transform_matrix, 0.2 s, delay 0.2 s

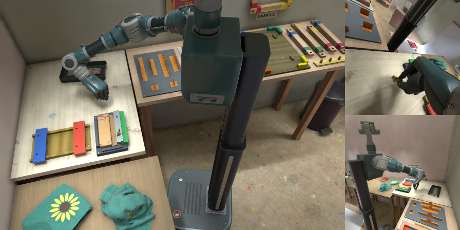R 503 -166 48, -11 5 -99, -92 38 12, 0, tips 15 38 124, 17 52 126, 6 45 63, -11 43 56, -22 41 51. Base. Camera 60 687 1005, 9 -63 -77, -99 -12 -1
matrix: -0.382 -0.917 -0.111 0.503 -0.924 0.378 0.051 -0.166 -0.005 0.122 -0.992 0.048; gripper: 0.000; thumb: 0.015 0.038 0.124; index: 0.017 0.052 0.126; middle: 0.006 0.045 0.063; ring: -0.011 0.043 0.056; little: -0.022 0.041 0.051
base: 0.000 0.000 0.000

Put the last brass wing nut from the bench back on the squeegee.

matrix: -0.390 -0.914 -0.112 0.470 -0.921 0.385 0.061 -0.116 -0.012 0.127 -0.992 0.096; thumb: 0.017 0.048 0.120; index: 0.019 0.042 0.122; little: -0.021 0.041 0.052
